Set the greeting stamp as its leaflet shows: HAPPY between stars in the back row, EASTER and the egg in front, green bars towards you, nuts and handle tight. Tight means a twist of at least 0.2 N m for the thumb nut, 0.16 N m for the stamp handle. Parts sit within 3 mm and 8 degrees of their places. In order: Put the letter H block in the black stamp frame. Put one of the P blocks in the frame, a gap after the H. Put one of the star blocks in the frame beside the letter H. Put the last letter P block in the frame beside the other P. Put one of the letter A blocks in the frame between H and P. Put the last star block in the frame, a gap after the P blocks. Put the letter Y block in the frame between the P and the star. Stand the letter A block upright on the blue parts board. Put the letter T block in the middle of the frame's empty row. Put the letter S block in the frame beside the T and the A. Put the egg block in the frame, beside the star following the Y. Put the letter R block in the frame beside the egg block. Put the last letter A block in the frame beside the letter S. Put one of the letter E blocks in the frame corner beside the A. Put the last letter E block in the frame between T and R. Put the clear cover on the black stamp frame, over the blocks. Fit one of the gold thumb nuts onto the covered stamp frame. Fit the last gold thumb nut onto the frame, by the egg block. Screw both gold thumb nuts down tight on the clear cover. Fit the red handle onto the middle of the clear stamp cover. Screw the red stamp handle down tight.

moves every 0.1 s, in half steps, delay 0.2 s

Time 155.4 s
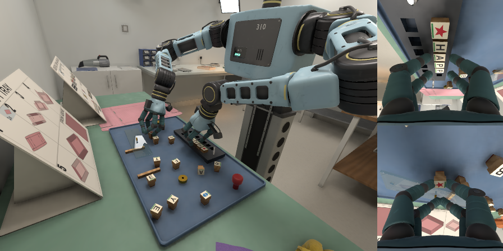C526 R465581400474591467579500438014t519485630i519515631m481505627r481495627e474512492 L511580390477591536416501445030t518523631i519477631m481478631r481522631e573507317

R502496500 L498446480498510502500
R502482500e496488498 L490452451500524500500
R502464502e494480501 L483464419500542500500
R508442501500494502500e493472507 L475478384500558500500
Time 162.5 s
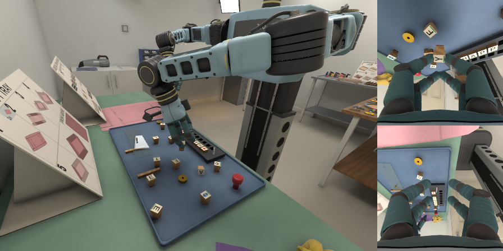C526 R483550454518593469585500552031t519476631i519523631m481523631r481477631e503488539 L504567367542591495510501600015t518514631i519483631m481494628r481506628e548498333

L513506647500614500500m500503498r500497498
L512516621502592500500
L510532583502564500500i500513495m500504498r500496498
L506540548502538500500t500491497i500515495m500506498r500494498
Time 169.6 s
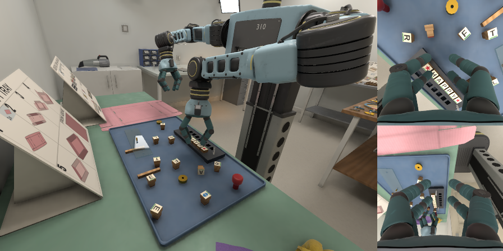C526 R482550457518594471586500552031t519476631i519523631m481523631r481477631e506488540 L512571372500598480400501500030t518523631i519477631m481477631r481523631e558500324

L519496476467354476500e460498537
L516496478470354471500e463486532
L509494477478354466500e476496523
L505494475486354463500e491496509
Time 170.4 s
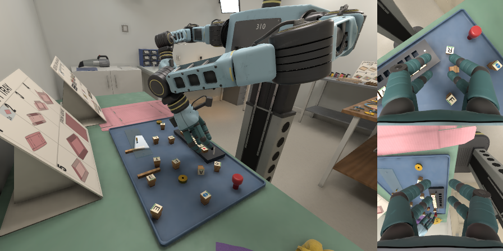C526 R482550457518594471586500552031t519476631i519523631m481523631r481477631e506488540 L517569364558581503504501400030t518523631i519477631m481477631r481523631e550501331

L501498460523354469500
L501500458529356474500
L503500457532364480500
L505504457531374488500
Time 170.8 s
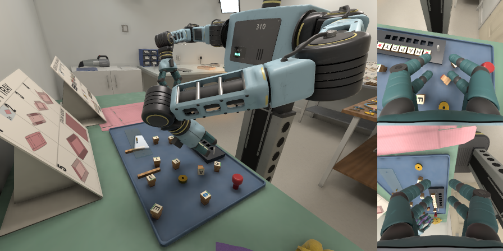C526 R482550457518594471586500552031t519476631i519523631m481523631r481477631e506488541 L516569360548569555575501434030t518523631i519477631m481477631r481523631e560505324

L506516465525404493500
L507528475518434498500
L505534487510464499500
L504534496
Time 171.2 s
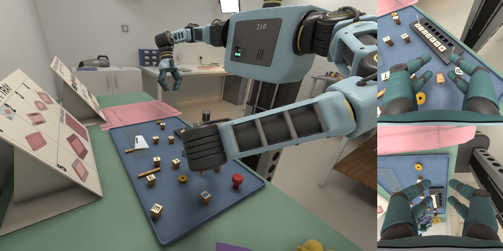C526 R482550456518594471586500552031t519476631i519523631m481523631r481477631e506488541 L515570355507555583600500492030t518523631i519477631m481477631r481523631e580509315

L502524500
L502512502
hold
hold
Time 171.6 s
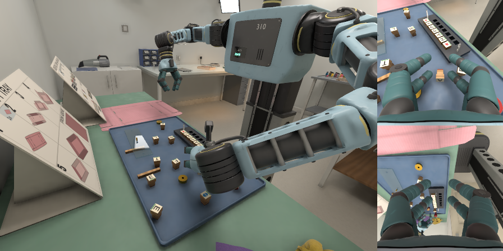C526 R482550456518594471586500552031t519476631i519523631m481523631r481477631e506488540 L515575354498553585600499503030t518523631i519477631m481477631r481523631e585511315

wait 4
L500500502
hold
hold
hold
L504506502t500502500i500498500m500498500r500502500
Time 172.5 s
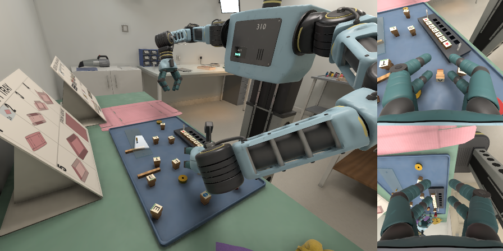C526 R482550456518594471586500552031t519476631i519523631m481523631r481477631e506488540 L515575354498553585600500503030t518523631i519477631m481477631r481523631e585512315

L504514502
L504524502m500498500
L504528500
L502530500
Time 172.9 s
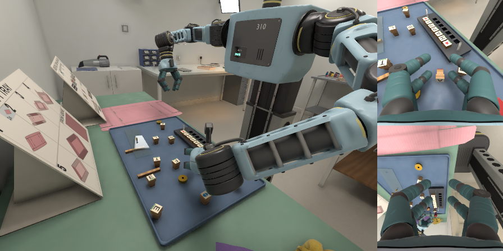C526 R482550456518594471586500552031t519476631i519523631m481523631r481477631e506488540 L515576354498553585600500503033t518525631i519475631m481476631r481524631e584512315

L502528500
L502524500
L502518500
hold
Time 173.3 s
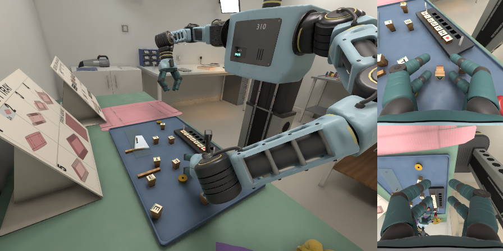C526 R482550456518594471586500552031t519476631i519523631m481523631r481477631e506488540 L516581354498553585600499503034t518525631i519475631m481475631r481525631e583514317

hold
hold
hold
Lt500495500i500506500m500506500r500495500
Lt500489500i500512500m500512500r500489500
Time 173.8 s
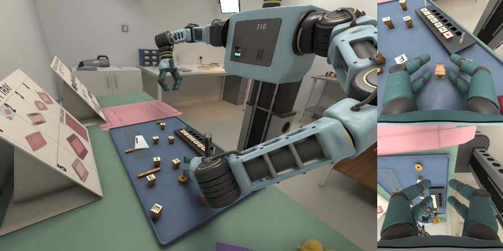C526 R482550456518594471586500552031t519476631i519523631m481523631r481477631e506488540 L516583354498553585600500503034t518525631i519475631m481475631r481525631e582515317

L502500502t500489500r500489500
Lt500494498i500511496m500511496r500490497
Lt500486494i500524489m500523489r500477490
Lt500479488i500532479m500534478r500466479
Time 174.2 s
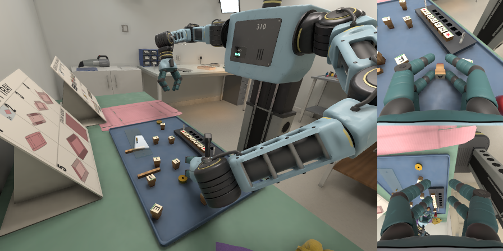C526 R482550456518594471586500552031t519476631i519523631m481523631r481477631e506488540 L516583354498553585600500503014t518515631i519485631m481484631r481517631e582515317

Li500527482m500534479r500466479
Lt500487493i500519488m500532481r500467481
Lt500488494i500517489m500531482r500469482
Lt500489494
Li500516490m500530483r500470483
hold
Lt500489494
Lt500489495
Lr500471484
Lm500529484
Li500515491
Lt500490495
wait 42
L502496500
L502482500
L502464500
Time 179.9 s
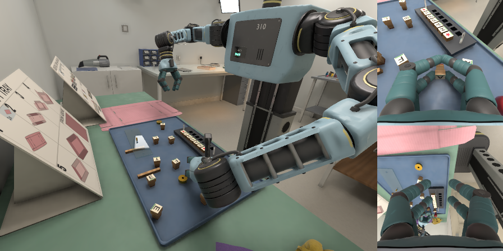C526 R482550456518594471586500552031t519476631i519523631m481523631r481477631e506488540 L516583354498553585600500503000t518508627i519497625m481485630r481515630e582515317

L502438500
L502418500
L502412500
L502420500496506500500
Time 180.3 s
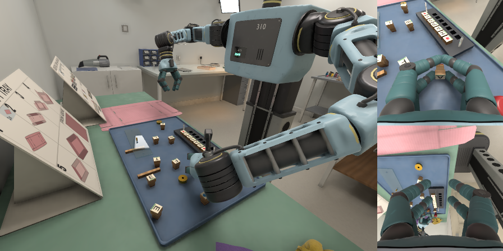C526 R482550456518594471586500552031t519476631i519523631m481523631r481477631e506488540 L516579354498553585600500503000t518508627i519497625m481485630r481515630e584513316

L502444500488522501500
L500468500480542502500
L500486498468566506500
L500494498461582511500
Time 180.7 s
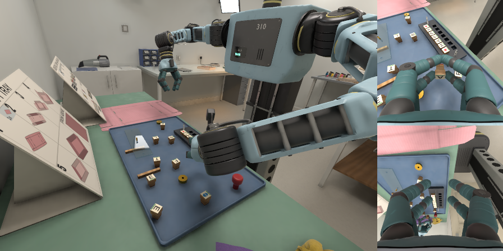C526 R482550456518594471586500552031t519476631i519523631m481523631r481477631e506488540 L516566354500555583600500500000t518508627i519497625m481485630r481515630e587507313

L501498494456592517500
L503500494454598523500
L507500489455600529500e444458517
L507500487458600535500
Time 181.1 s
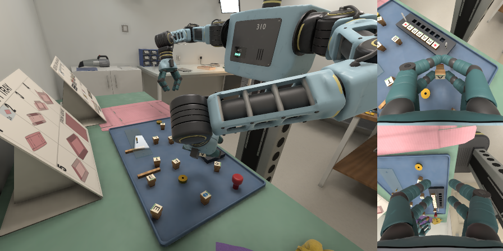C526 R482550456518594471586500552031t519476631i519523631m481523631r481477631e506488540 L516565353526570566592502462000t518508627i519497625m481486630r481515630e575504316

L508502485464600540500
L508502483471602544500
L510504479477602547500
L509504477483600548500
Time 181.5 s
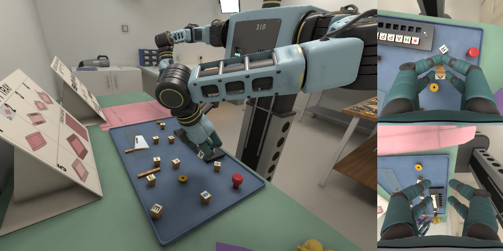C526 R482550457518594471586500552031t519476631i519523631m481523631r481477631e506488540 L517566351538587530559501419000t518508627i519497625m481486630r481515630e568498317

L507504473492600551500
L505506471500600550500
L503506470506600550500
L501506470512598549500
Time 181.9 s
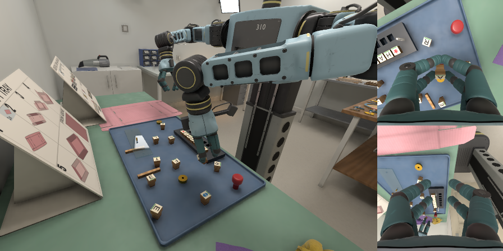C526 R482550457518594471586500552031t519476631i519523631m481523631r481477631e506488540 L518567346522598502507501400000t518508627i519497625m481486630r481515630e574494315

L498506468520598548500e594496481
L494506468525598545500e585502488
L493506471529592539500
L491508473528580533500
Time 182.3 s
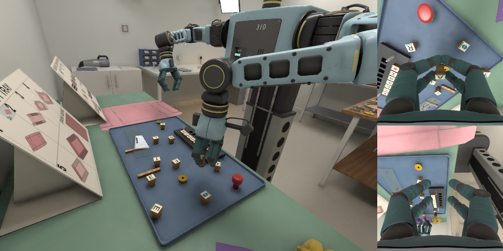C526 R482550456518594471586500552031t519476631i519523631m481523631r481477631e506488540 L517568342496600503454501411000t518508627i519497625m481486630r481515630e588494311

L492516479523558524500
L494528487514536515500
L497542494507520507500
L500552498
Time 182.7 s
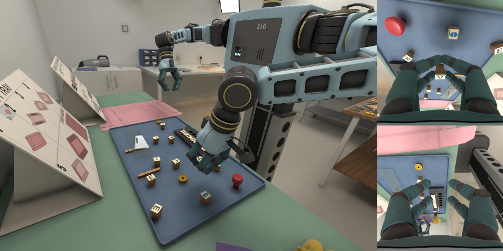C526 R482550456518594471586500552031t519476631i519523631m481523631r481477631e506487540 L515570338484596523419501441000t518508627i519497625m481486630r481515630e596495310

L502552500
L502544500
L504530500
hold
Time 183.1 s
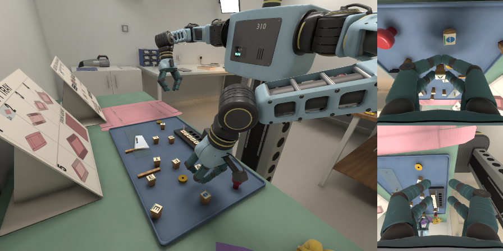C526 R482550456518594471586500552031t519476631i519523631m481523631r481477631e506487540 L515577337483595528414500448000t518508627i519497625m481486630r481515630e595498310

L502506502
hold
hold
hold
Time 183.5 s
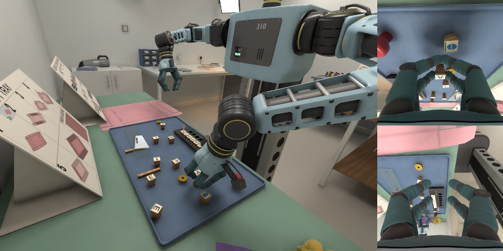C526 R482550456518594471586500552031t519476631i519523631m481523631r481477631e506487540 L515581337483595528414500448000t518508627i519497625m481486630r481515630e594500311

L502504500
L502510500
L502514500
L500516500
L500514500
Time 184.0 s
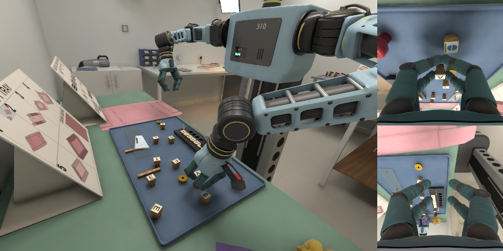C526 R482550456518594471586500552031t519476631i519523631m481523631r481477631e506487540 L515582337483595528414500448000t518508627i519497625m481486630r481515630e594500311

L502510500
L502506502
hold
hold
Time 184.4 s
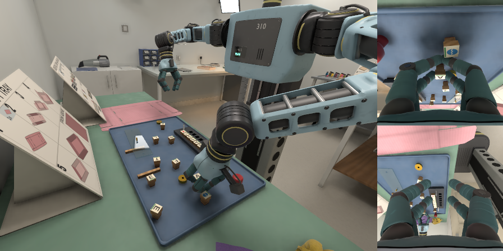C526 R482550456518594471586500552031t519476631i519523631m481523631r481477631e506487540 L515584337483595528414500448000t518508627i519497625m481486630r481515630e593501311

hold
Lm500528484
Lt500494497i500509495m500523489r500477489
L502498500t500505502i500494502m500507497r500493497
Lt500515503i500481505m500493500r500507500
Lt500516503i500478505m500489501r500510501
Lt500513502i500482504m500489501r500511501
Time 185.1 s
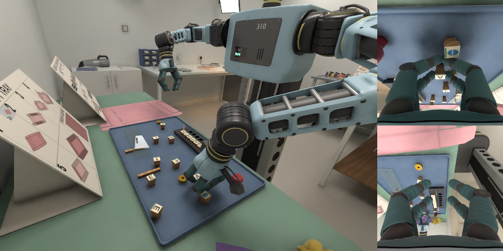C526 R482550456518594471586500552031t519476631i519523631m481523631r481477631e506487540 L515585337483595528414500448000t518509627i519497626m481485630r481516630e593501311

Lt500506501m500493501r500507501
Lr500502501
Lm500500501
Lm500501500r500499500
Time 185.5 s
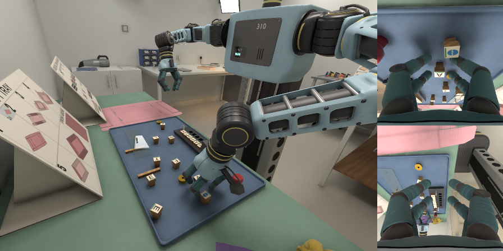C526 R482550456518594471586500552031t519476631i519523631m481523631r481477631e506487540 L515584337483595528414500448032t518525631i519476631m481475631r481525631e593501311

Lm500501500
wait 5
L502482500t500499500i500503500m500503500r500497500
L500464502500498500500t500494498i500510497m500511497r500489497
L496442504500494500500t500497500i500505499m500506499r500494499
L485430512502484500500t500492498i500512496m500512496r500488496
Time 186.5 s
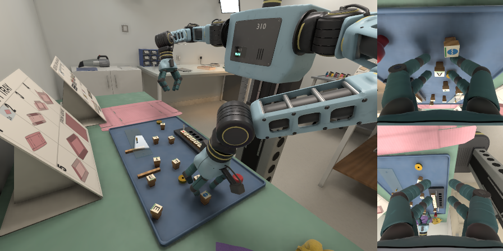C526 R482550456518594471586500552031t519476631i519523631m481523631r481477631e506487540 L515583337483595528415500448032t518525631i519476631m481476631r481524631e594501311

L455432527502456502500t500502501i500496501m500495501r500505501e484478498
L421446547505422506500i500495502e454486503
L389466567505390507500e419496511
L369480582507368509500m500496501e392506523
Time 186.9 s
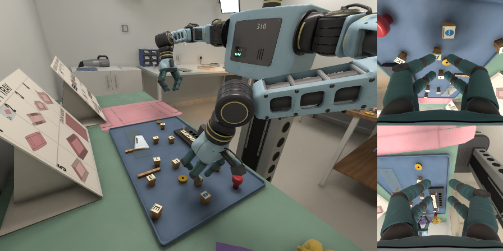C526 R482550456518594471586500552031t519476631i519523631m481523631r481477631e506487540 L511573339479594525423500437021t518520630i519483629m481483629r481517629e594498310

L361490589506358513500
L363494588504358516500
L388504575502382516500
L418512558500410514500
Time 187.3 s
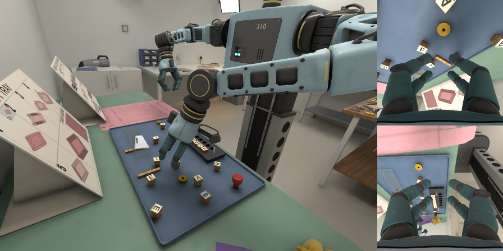C526 R482550456518594471586500552031t519476631i519523631m481523631r481477631e506488540 L490571350464593507481500402029t518523631i519477631m481477631r481523631e579498313

L454522536499446510500
L478526517
L493520505
L500512502500496502500
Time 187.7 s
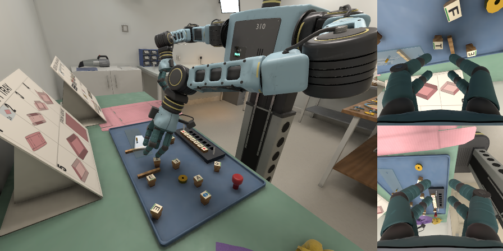C526 R482550457518594471586500552031t519476631i519523631m481523631r481477631e506487540 L477573359460591488528500404030t518523631i519477631m481477631r481523631e561503323

hold
hold
hold
L504506500500502500500
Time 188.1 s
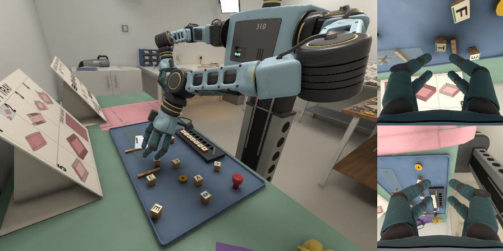C526 R482550457518594471586500552031t519476631i519523631m481523631r481477631e506487540 L476575359460591487531500405030t518523631i519477631m481477631r481523631e560505324

L506514499
L506524497e498504502
L504528500
L504528500
L502522500
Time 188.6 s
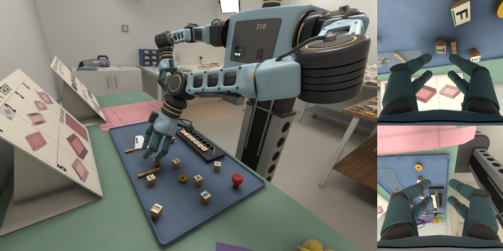C526 R482550457518594471586500552031t519476631i519523631m481523631r481477631e506488540 L477577359460591487530500405030t518523631i519477631m481477631r481523631e560506325

L502514500
L502508500
hold
hold
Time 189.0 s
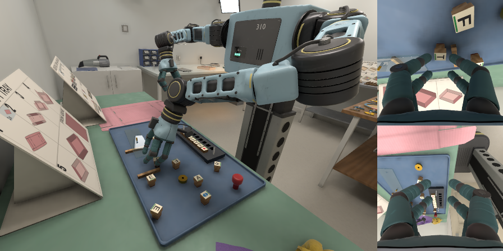C526 R482550457518594471586500552031t519476631i519523631m481523631r481477631e506488540 L477581359460591487530500405030t518523631i519477631m481477631r481523631e560507325

hold
R502498486500486500500 Lt500495500i500505500m500505500r500495500
R500498468498470498500 L504500500t500490500m500510500r500490500
R499498436496440496500 Li500506500m500505500
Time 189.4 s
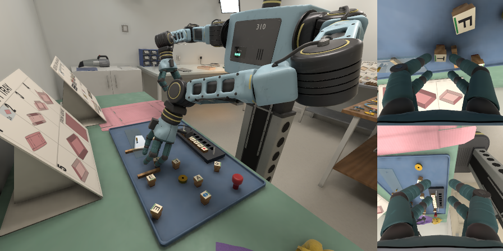C526 R482550457518594471585500552031t519476631i519523631m481523631r481477631e506488540 L477581359460591487530500405029t518523631i519477631m481477631r481523631e559507325

R495500408495410494500 Lt500496500i500506500m500505500r500496500
R492506382495386493500e353528362 Li500502500m500501500
R491516370495374493500e357530329 Lt500491496i500516493m500515494r500487494
R492536376495380493500e382530318 Lt500481491i500528485m500527486r500474486
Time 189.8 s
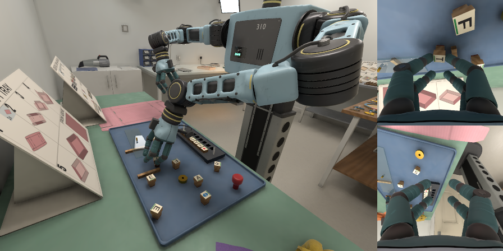C526 R481550447529593477563499578031t519476631i519523631m481523631r481477631e495490533 L477581359460591487530500405017t518516631i519482632m481484631r481515631e560508325

R494554392495396494500 Lt500478488i500533481m500530482r500470482
R497572424498426496500 Lt500480490i500530484m500520488r500480488
R499582454498454498500 L502494502t500481491m500519489r500481489
R502586480 L502482502
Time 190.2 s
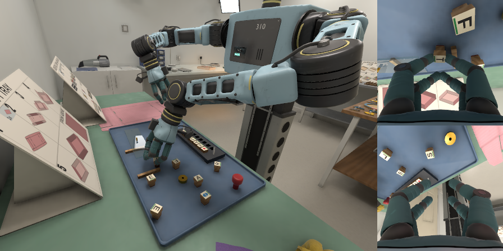C526 R480556428542591499505499600031t519476631i519523631m481523631r481477631e475495506 L477582359460591487530500405013t518514630i519484631m481495627r481505627e560508325

R501584494 L502466502500502500500m500518489
R502570500 L507444505500504500500r500482490
R502552502 L514430513500512500500
R502532502 L536430536500534500500t500482492i500529485m500518490
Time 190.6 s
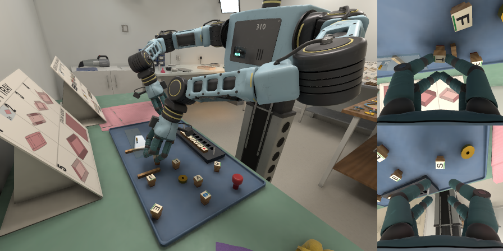C526 R480569424543590504490500599031t519476631i519523631m481523631r481477631e472500495 L477578359459591488529500404013t518514630i519484631m481495627r481505627e560507325

L562444565500560500500e531466472
L590464596500588500500e539470469
L613482620500608500500i500528485m500517490r500484490e539478473
L626494632500620498500t500483493i500527486r500484491e534486478
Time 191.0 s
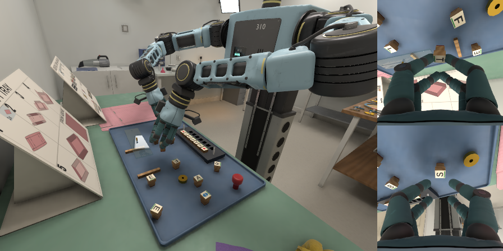C526 R480575424542590504490500600031t519476631i519523631m481523631r481477631e472503494 L482568365458590496510500400013t518514630i519484631m481495627r481505627e563502321

L632498636500624498500m500516491e519486488
L628502628500620500500i500526487r500485491
L618510615502608500500t500484493m500515491
L590526586502582498500m500515492r500486492
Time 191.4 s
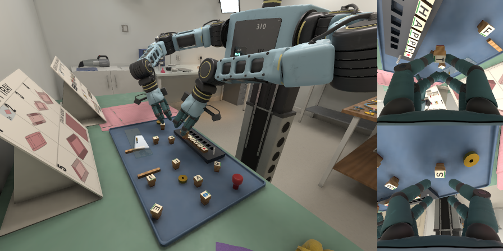C526 R480575424542591504490500600031t519476631i519523631m481523631r481477631e472503494 L501567386463591520449499414014t518514630i519484631m481495627r481505627e568499318

L561538557502554498500i500525488m500514492
L534544530
L516540514
L509526505t500485494r500487493
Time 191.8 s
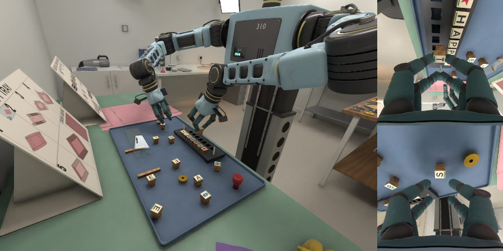C526 R480575424542591504490500600031t519476631i519523631m481523631r481477631e472503494 L515571400475591534418499443014t518514630i519484631m481495627r481505627e567500318

hold
L504504500500502500500
L502502500
Li500524489m500513493
